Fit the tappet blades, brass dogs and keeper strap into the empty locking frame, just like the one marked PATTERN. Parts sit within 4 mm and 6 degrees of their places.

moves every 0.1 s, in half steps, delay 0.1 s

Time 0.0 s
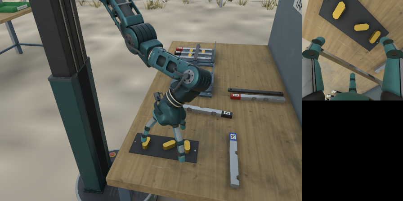C535 R509633388500600500599500487148t500416653i573542653m427542653e488564439

hold
R502500500t500506500i495497500m505497500
R504500497498496498500t500512500i490494500m510494500
R506500499498494498500t500511500i490494500m510494500
R506500501498492498500t500509500i491495500m509495500
R509500505498488498500t500506500i491495500m509495500
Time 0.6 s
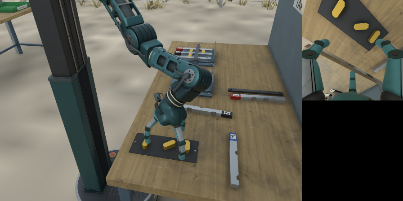C535 R510633388501600499599499490127t500428653i562536653m438536653e488565439

R510500513500484500500t500505500i491495500m509495500
R513498520500480500500t500505500i491495500m509495500
R516500526500476500500t500507500i491495500m509495500
R517500532500472500500t500508500i490494500m510494500
R517500538502468502500t500508500i490494500m510494500
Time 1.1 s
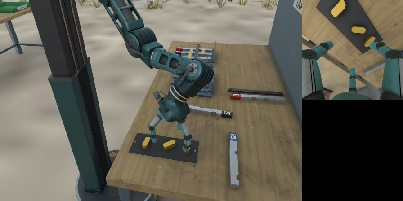C535 R513633393501600499600499508100t500438653i549528653m451528653e488570445

R520500542502464502500t500508500i490494500m510494500
R524500545502460500500t500508500i490494500m510494500
R525500547502456500500t500508500i489494500m511494500
R525500547502456500500t500510500i491495500m509495500
R527500547502456500500t500512500
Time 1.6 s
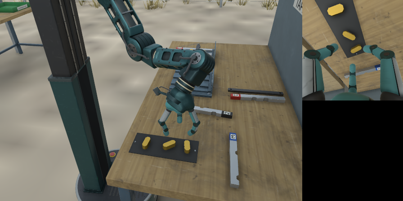C535 R519633405501600501590499545068t500451653i533519653m467519653e487578456

R529500546502454500500t500512500
R528500545502454498500t500503499i495497498m505497498
R528500545502454498500t500510497i485491495m515491495
R528500545502454498500t500502500i499500500m501500500
R529500546500454498500t500508499i495497499m505497499
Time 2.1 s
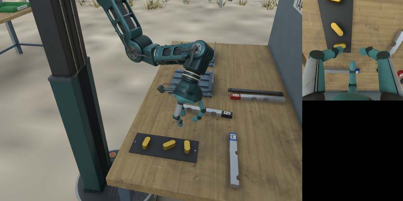C535 R527632418501600503562497579039t500466651i521512650m478512650e484584467

R529500546500454498500t500500501i508505502m492504502
R528500545502454498500
R528500545502456498500
R526500545501456496500
R528500545501454496500
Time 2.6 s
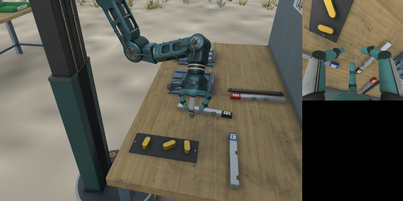C535 R535632430501600504523496597049t500467652i529516652m472516652e482588475

R528502545502454498500
R528506545499454496500
R526510545499454496500
R526516545501456496500
R528526545501456496500
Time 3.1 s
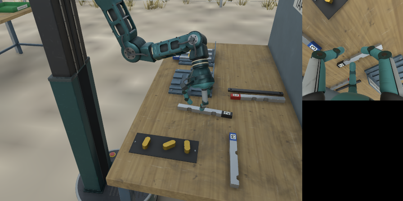C535 R543634443502600505479496598050t500467652i529517652m471516652e478590481

R526534541502458498500
R523536537502462498500
R521538531499468496500
R518540528499472496500
R513536522502478498500
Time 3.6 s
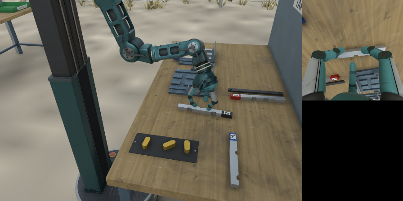C535 R549644453502600506445496584050t500467652i529517652m471517652e476592484

R508526515502486498500
R505516509500490498500
R505512505500494498500
R503508504
R500502502500498500500
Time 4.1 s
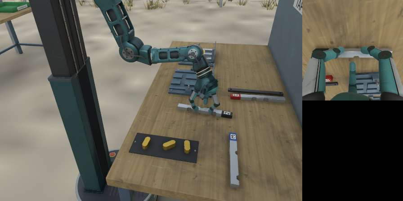C535 R551650456503600507436497577050t500467652i529517652m471516652e475592485

hold
hold
hold
R500506498
R499514496500502500500
R500520498
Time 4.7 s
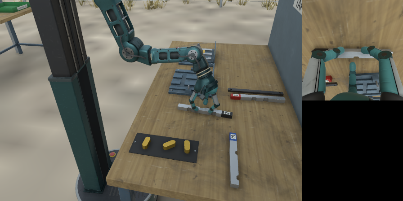C535 R551651456502600506435497576050t500467652i529517652m471517652e475592485

R500522500t500502500i498499500m502499500
R500518500t500503499i497498499m503498499
R500512500t500508498i489494497m511494497
Rt500501500i499499500m501499500
Rt500505499i494497498m507496498
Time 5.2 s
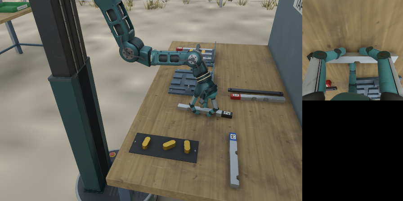C535 R551655456503600507436497577038t500472651i523513651m475514651e475592485

R500500498t500499501i501501502m498501501
Rt500505501i496498502
Rt500506502i496498502m499501501
Rt500503499i495497498m508496498
Rt500512494i484490491m521488491
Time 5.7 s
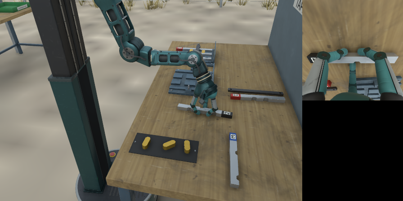C535 R551655456503600506436497577034t500477653i520511653m474515652e475592485

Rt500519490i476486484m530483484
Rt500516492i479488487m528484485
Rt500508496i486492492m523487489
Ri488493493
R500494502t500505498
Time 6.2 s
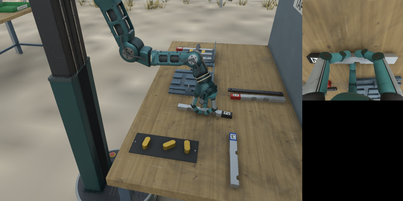C535 R551655456502600506436497577022t500485648i513508649m475514652e475592485

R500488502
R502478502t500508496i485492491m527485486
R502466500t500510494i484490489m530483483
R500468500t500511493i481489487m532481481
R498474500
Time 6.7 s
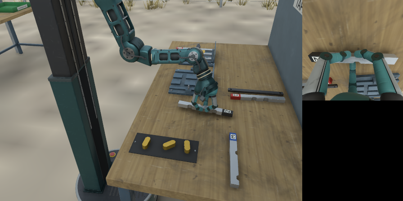C535 R551651456502600506436497577019t500488647i511506648m475515653e475592485

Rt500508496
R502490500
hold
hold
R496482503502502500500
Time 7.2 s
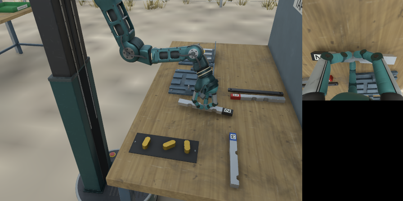C535 R551649456502600506436497577018t500489647i510506648m475515653e475592485

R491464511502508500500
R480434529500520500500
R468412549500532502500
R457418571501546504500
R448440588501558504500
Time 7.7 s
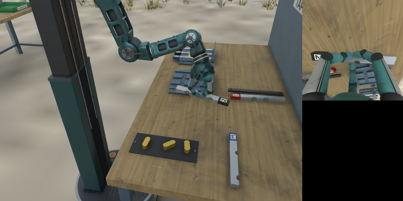C535 R546635464503600506451496587018t500489647i510506648m475515653e473593488

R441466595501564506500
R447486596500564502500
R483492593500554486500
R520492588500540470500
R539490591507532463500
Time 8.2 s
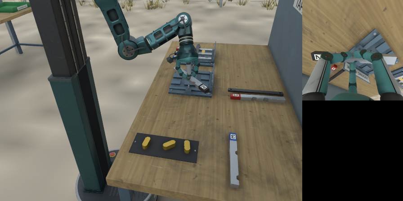C535 R537629489512599503503497600018t500489647i510506648m475515653e470594496

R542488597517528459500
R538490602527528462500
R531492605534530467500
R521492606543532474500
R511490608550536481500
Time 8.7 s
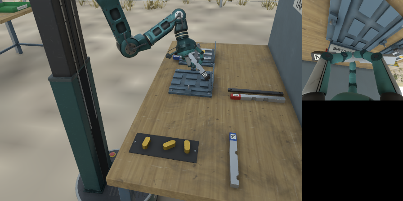C535 R549627517546588514527472592018t500489647i510506648m475515653e469594501

R499492607555540490500
R488492605558540498500
R476492600557544506500
R464492592555546517500
R451494586552546527500
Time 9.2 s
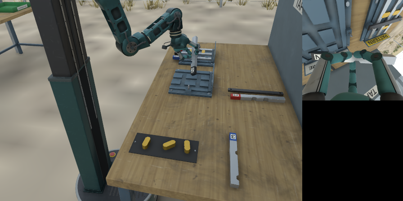C535 R546626546558574533556434550018t500489647i510506648m475515653e468594504

R442496579547546534500
R431496570540544541500
R420496564533542546500
R409496557523540551500
R402498548516536554500
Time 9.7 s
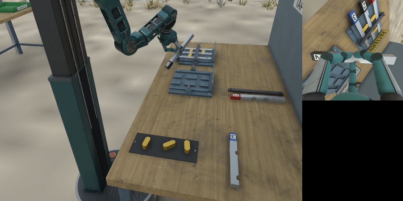C535 R528626566546581538588452496018t500489647i510506648m475515653e467594506

R394498539505534554500
R389502528495530553500
R386520510480524547500
R390542491467518539500
R403558473462512530500
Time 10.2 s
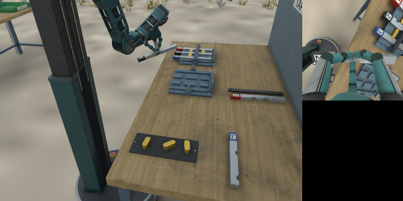C535 R498631573513597521595494469017t500490647i510506648m475515653e464594509

R423562466465506521500
R453548478478504513500
R481524497493504505500
R497506505
hold
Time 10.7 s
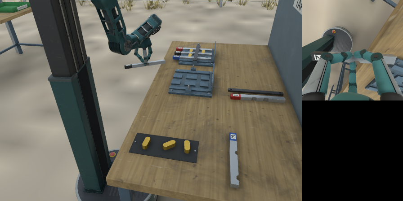C535 R483644567500600500593500464017t500490647i510506648m475515653e460594509

R500494500
hold
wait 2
B502500496
B509500485
B519499468
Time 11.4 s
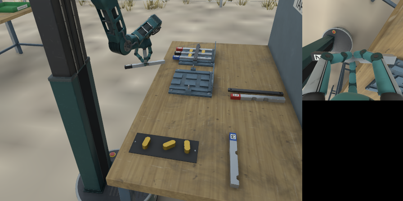C535 R484644567500600500593500464017t500490647i510506648m475515653e461594509

B528499453
R509496495 B535498442
B539498435
B541497432
R498494498500502500500 B540498435
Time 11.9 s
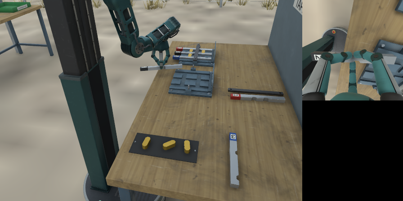C535 R512644553500600500585500448017t500490647i510506648m475515653e478594499

B535498442
B529499452
B521499465
B511499481
hold
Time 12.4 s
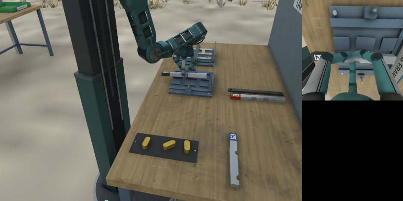C535 R539644530500600501572501431017t500490647i510506648m475515653e495594485

R493494505498498498500
hold
hold
hold
hold
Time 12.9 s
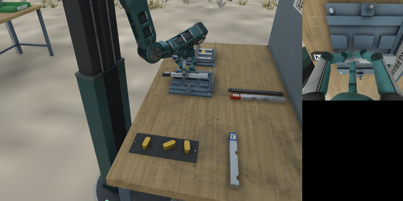C535 R539644530501600500572499431017t500490647i510506648m475515653e495594484

hold
hold
hold
R498494500498500498500 B500500500
R502496500495500497500
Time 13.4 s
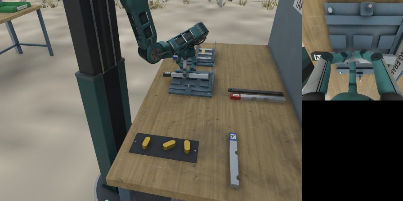C535 R539644529500600500572500431017t500490647i510506648m475515653e495594484

R502502500495500495500
R502506502495500495500
R500504500
R500498500
hold
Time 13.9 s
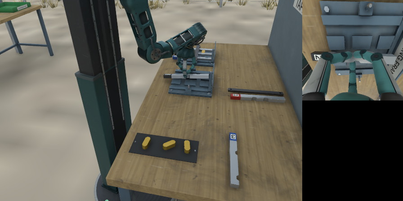C535 R540646530504600497572495431017t500490647i510506648m475515653e494594485

hold
hold
R502494500500502502500
R504496501501502504500
R504498501501502504500
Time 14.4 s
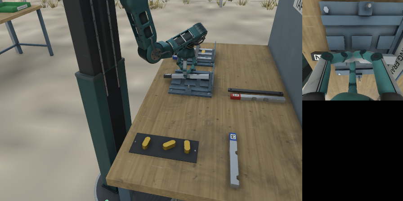C535 R541646530503600497571496430017t500490647i510506648m475515653e495594485

R502500500
R500502500
R498502500
R498502500
R500502500500500502500
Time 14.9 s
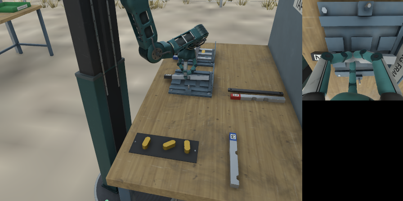C535 R541648530502600497571497430017t500490647i510506648m475515653e496594485

R500504498501500504500
R502502498501500504500
R502500498501500504500
R501500496501500504500
hold
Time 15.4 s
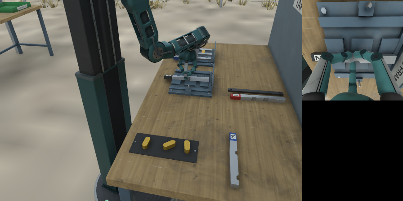C535 R541649530499600499571500430017t500490647i510506648m475515653e497594485

R499498496
hold
hold
R500500498t500504497i486492490m530483483
Rt500495501i498499497m518489491
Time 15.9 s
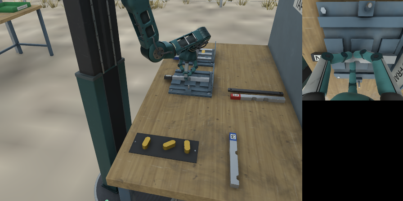C535 R542650530498600499572501430017t500490647i510506648m475515653e498594485

R500498498t500483505i511507503m504498498
Rt500479506i516509504m499501499
R502494500500502500500i517510504m497501500
R500496500i509505502
hold
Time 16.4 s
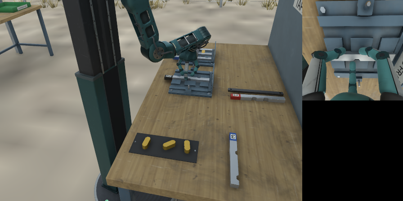C535 R542649530498600499571501430044t500470652i526515652m474515652e498594486

hold
Ri499500500
hold
R500498498t500498500i502501500m498501500
R503488495500502500500i502501500
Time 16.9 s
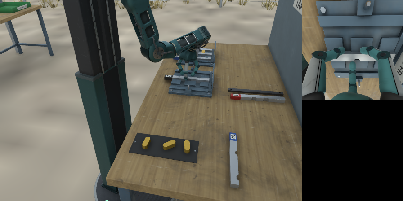C535 R541649530498600499571501430046t500468652i527516652m473516653e498594485

R511470492500508500500
R530444482498522500500
R550424469498538500500
R572438454498554498500
R587466445496566499500
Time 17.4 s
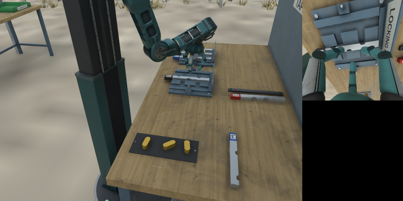C535 R550636524498600499554500416050t500467652i529517653m471517653e501593485

R595484440496572499500
R598496438495574497500
R598500438495576497500
R598500438495576497500
R596500438495574495500
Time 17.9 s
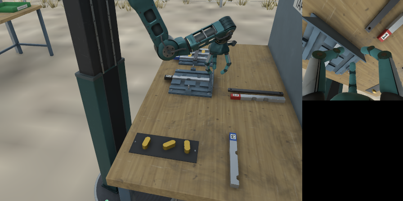C535 R576633507497600497487496401050t500467652i529517653m471517653e511590481

R596502438493574495500
R598504438493574495500
R598510438495574493500
R595530440495572493500
R589550443495568493500
